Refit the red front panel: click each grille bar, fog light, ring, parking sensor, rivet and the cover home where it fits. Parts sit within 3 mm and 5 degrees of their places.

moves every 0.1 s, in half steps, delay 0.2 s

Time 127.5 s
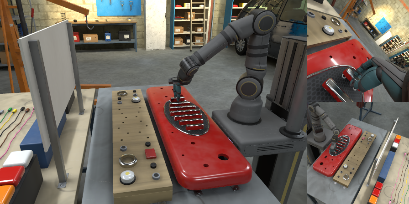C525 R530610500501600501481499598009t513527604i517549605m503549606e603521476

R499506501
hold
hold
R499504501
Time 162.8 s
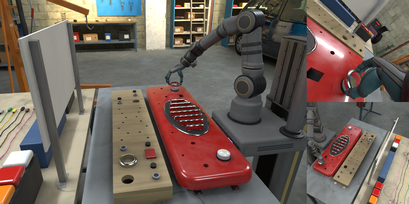C525 R531607544500600500401500515050t513507605i518568605m504571605e599521488

hold
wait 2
R497502500t503527496i499482497m499491499
R496506501t504536492i499476495m499487498
R496510501t504537491
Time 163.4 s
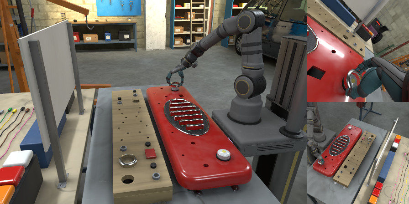C525 R531607544500600500401500515050t513507605i518568605m503571605e599521489

R496514501t503537490i499476494
R499514501
R499516501
R500516500
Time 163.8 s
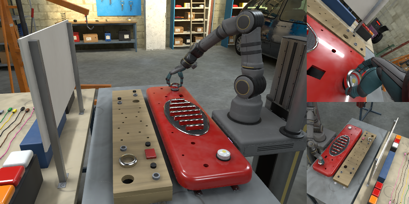C525 R531609544500600500401500515048t514508605i518568605m502570605e598522490

R499516499
R499514499
R499514501
R499514501t501536490i499475494m501487497
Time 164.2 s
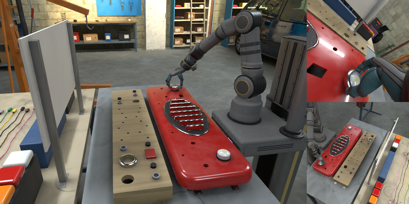C525 R531612544500600500401500515048t514508605i518568605m502570605e597522491

R499512501
hold
hold
hold
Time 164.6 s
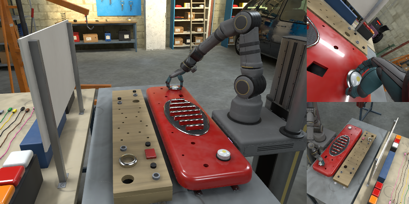C525 R531613544500600500401500515049t513508605i518568605m503570605e596522492

R499504499
R499508499
R499512499
R500518500
R500520500
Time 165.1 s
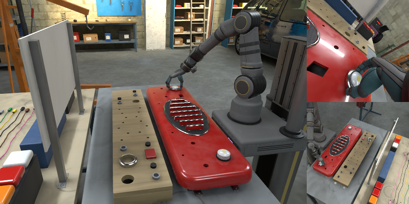C525 R531614544500600500401500515049t512508604i517568605m503570605e596522492

R500522500
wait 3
R500510500t503534492i500478495m501489498
R500496500t502530494i500481496m501490498
R500484500t502527495i500483497m501491498
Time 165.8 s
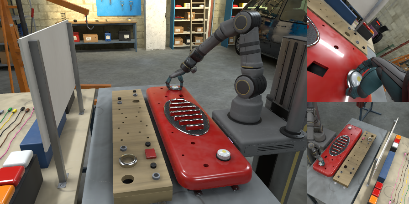C525 R531614544499600500401499515049t512507604i518568605m503570605e596522492

R499474499t502524497i499484498m500492499
R499462499t501523497i499485498
R497458497t501522497i499486498m500493499
R489462486t501521497i499487498
